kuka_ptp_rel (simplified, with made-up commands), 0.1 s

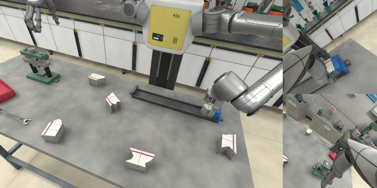R joints 16 142 -38 113 -32 28 162, 472 -482 283, 0 0 -100, 100 0 0, 104, tips 9 -10 133, 25 112 135, 7 113 135, -11 113 131. L joints 87 71 -108 100 -58 88 36, 440 319 45, 1 2 -100, 100 3 1, 56, tips 13 -15 134, 26 -88 135, 8 -88 136, -11 -46 61. Torso joints 623. Base. Camera 1003 157 520, -72 -23 -65, -35 93 7

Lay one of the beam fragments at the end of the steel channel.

R: PTP_REL {A1 0.09, A2 0.02, A3 -0.07, A4 0.04, A5 0.00, A6 0.00, A7 -0.01}
L: PTP_REL {A1 0.70, A2 0.63, A3 0.30, A4 0.32, A5 0.34, A6 0.89, A7 0.09}
L: GRIP(72.9)
L: SET_thumb({thumb_x -0.5, thumb_y 1.9, thumb_z 0.8})
L: SET_middle({middle_x -0.2, middle_y -1.4, middle_z 0.8})
L: SET_ring({ring_x 0.0, ring_y -0.3, ring_z 2.1})
